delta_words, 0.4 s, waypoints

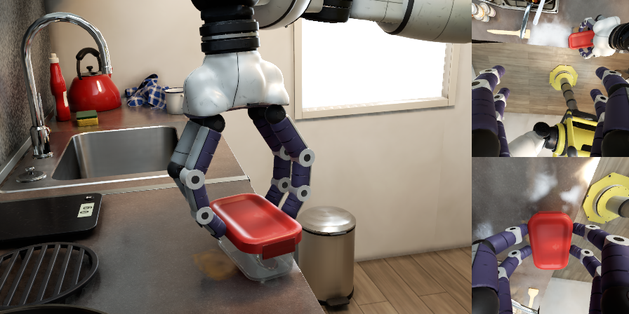R 0 314 690, 5 99 -10, 91 0 41, 91, tips 29 -58 234, 29 58 234, -29 58 234, -29 -58 234. L 154 -92 499, 0 100 0, -24 0 97, 202, tips 29 117 235, 29 -117 234, -29 -117 234, -29 117 234. Camera 384, -1 31 95, 100 5 0

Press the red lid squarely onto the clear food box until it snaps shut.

R down 15 tipaway 0 close 15t500521496i500469494m500469494r500531494 L right 0
